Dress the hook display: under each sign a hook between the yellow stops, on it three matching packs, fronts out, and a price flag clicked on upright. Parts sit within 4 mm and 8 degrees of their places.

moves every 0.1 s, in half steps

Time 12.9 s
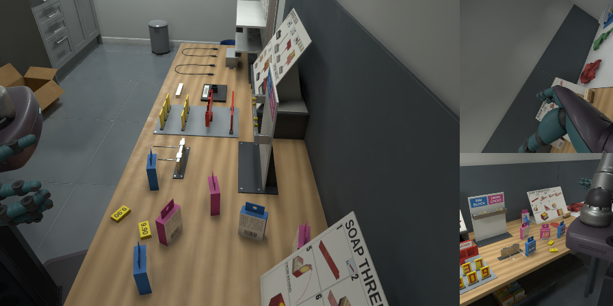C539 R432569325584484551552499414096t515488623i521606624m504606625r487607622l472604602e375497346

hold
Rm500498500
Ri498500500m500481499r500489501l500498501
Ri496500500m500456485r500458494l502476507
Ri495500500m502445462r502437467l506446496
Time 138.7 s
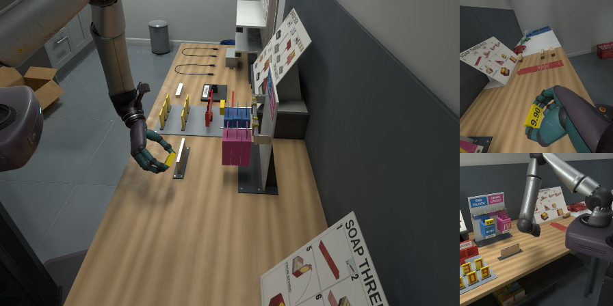C539 R458640414579560488477511403044t515519624i522578626m504578626r487570622l473572609e432528416

R550470542488488458500
R549470540487490456500e494536555
R549470540489490455500
R551470541489490455500
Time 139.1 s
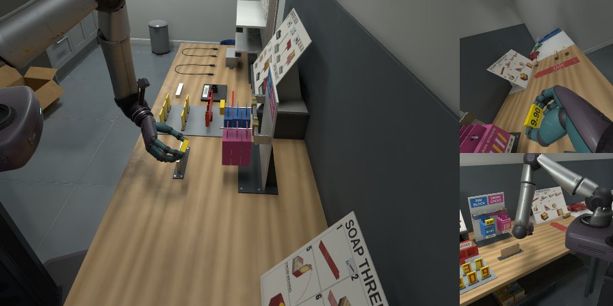C539 R467634421592537490486508401044t515519624i522578626m504578626r487570622l473572609e431534426

R553470540489488455500
R553470540487488456500
R554472537488488458500
R554472535490490461500
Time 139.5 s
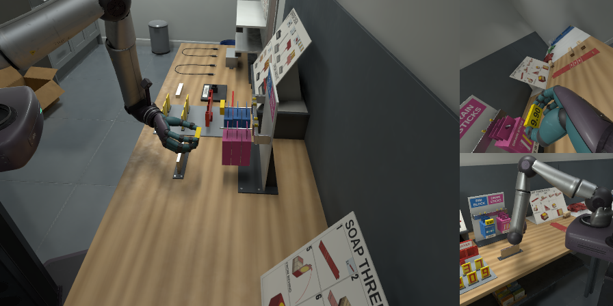C539 R477628429599512495494503400044t515519624i522578626m504578626r487570622l473572609e429541434

R552480524494492471500
R546486514496494482500
R534494505
R520496502
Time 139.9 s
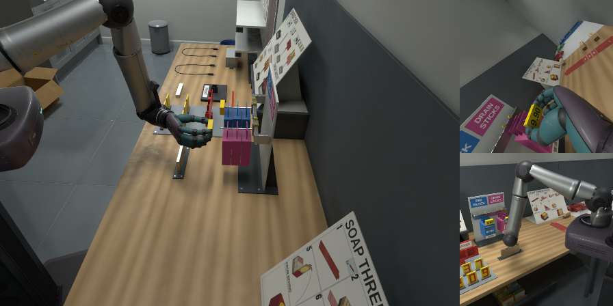C539 R486625433600498499499500400044t515519624i522578626m504578626r487570622l473572609e429546437

R509498499
R503498498500500500500
hold
hold
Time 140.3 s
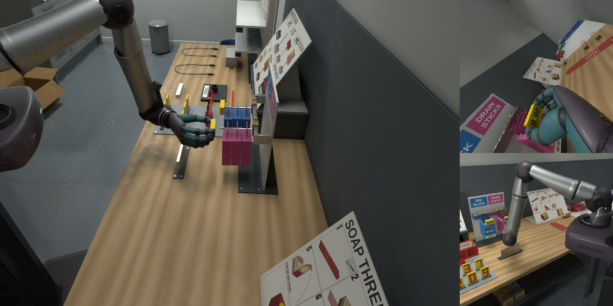C539 R487625433600498499499500400044t515519624i522578626m504578626r487570622l473572609e429546437

hold
hold
hold
R497498495
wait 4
R510500496
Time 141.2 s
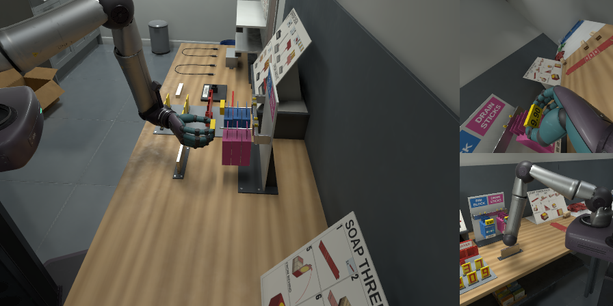C539 R487625433600498499499500400044t515519624i522578626m504578626r487570622l473572609e429546437

R518500496499502503500
R523500495
R518498496
R515498498
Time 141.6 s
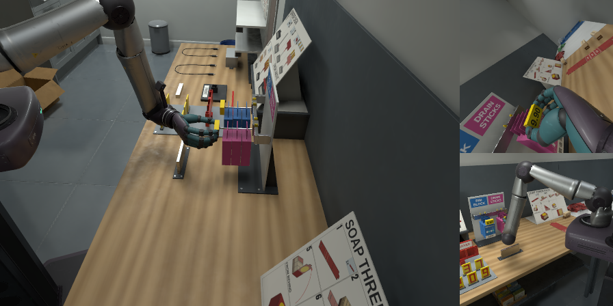C539 R490625432600499498498500400044t515519624i522578626m504578626r487570622l473572609e430546436

R514498496
R515498498
R514498496
R510498496
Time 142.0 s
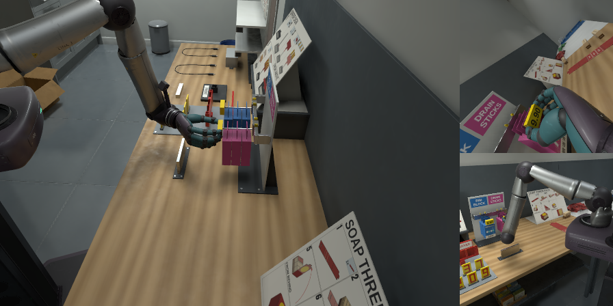C539 R493625432600499498498500400044t515519624i522578625m504578626r487570622l473572609e430546436

hold
R498498497
R493498497
R492498498
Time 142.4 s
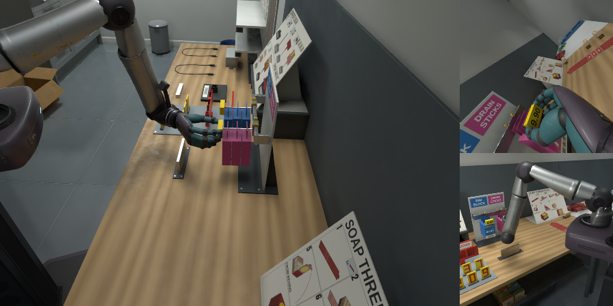C539 R493625432600499498498500400044t515519624i522577625m504578626r487570622l473572609e430546436

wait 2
R495500496t502523495i499486498m500491498
R498500497t500508499i500495499m500497499
Rt500499500i500501500m500501500r500501500l500501500
Rt500497500i500503500m500503500r500504500l500504500
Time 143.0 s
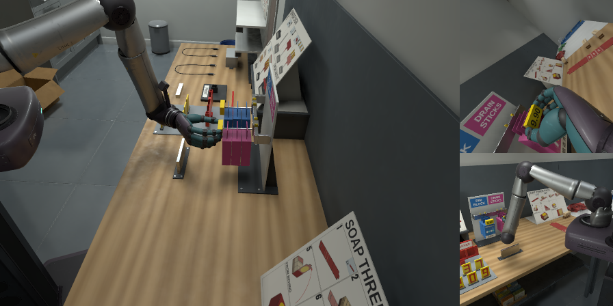C539 R493625432600499498498500400047t515517624i522578625m504578626r487571622l473572609e430546436

Rt500496500i500505500m500505500r500506500l500506500
Rt500490500i500509500m500509500r500513500l500511500
Rt500492500i500505500m500504500r500512500
Rt500496500i500501500
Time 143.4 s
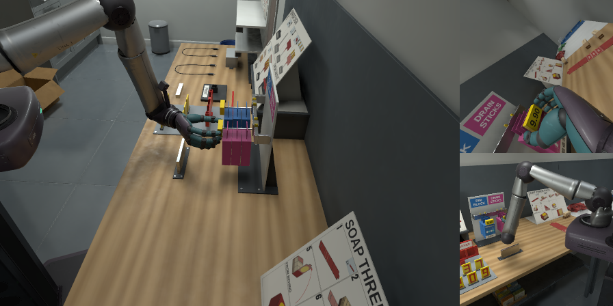C539 R492625432600499498498500400063t515508625i522586626m504586626r487583622l472583610e430546436

R496498498l500504500
R473498498t500501500
R442494498499500503500
R407480499500500512500
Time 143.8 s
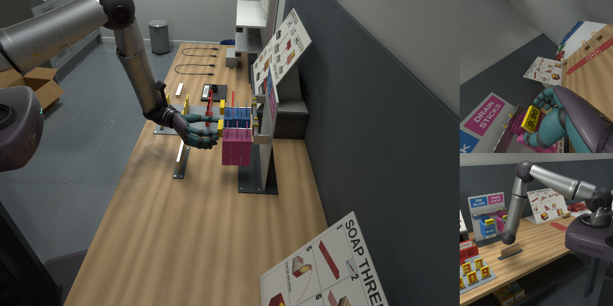C539 R489625432600499498498500400062t515508624i521585626m504585626r487586622l472587610e430545437

R388460499501500521500
R381442498502500529500
R386436498501500532500
R405442498500500531500
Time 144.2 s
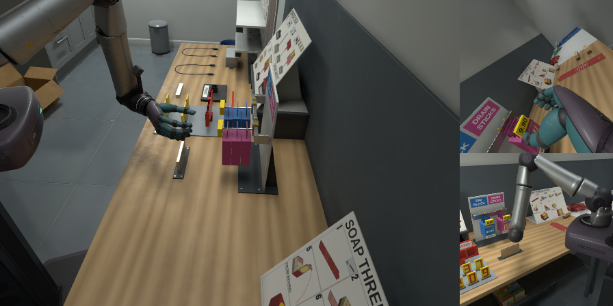C539 R469618432599514498498500400062t515508624i521585626m504585626r487586622l472587610e424531434

R428456498500500523500
R458474498500500514500
hold
hold
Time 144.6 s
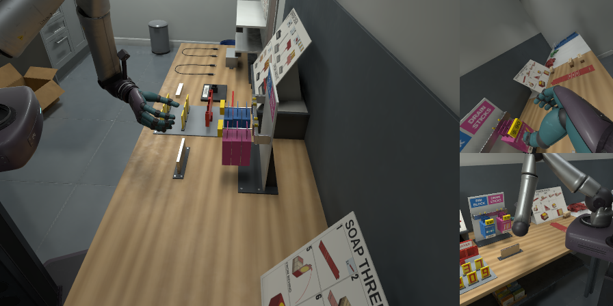C539 R460613433597525499499499400062t515508624i521585626m504585626r487586622l472587610e419522431

hold
hold
hold
hold
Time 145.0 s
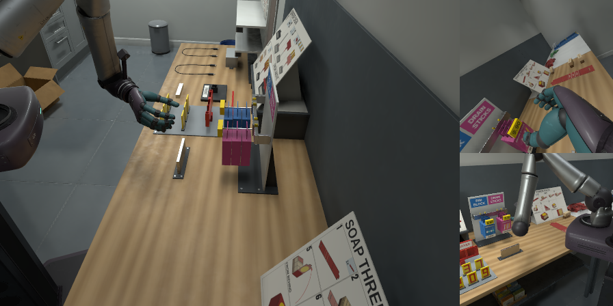C539 R460613433597525498499499400062t515508624i521585626m504585626r487586622l472587610e419522431

hold
hold
hold
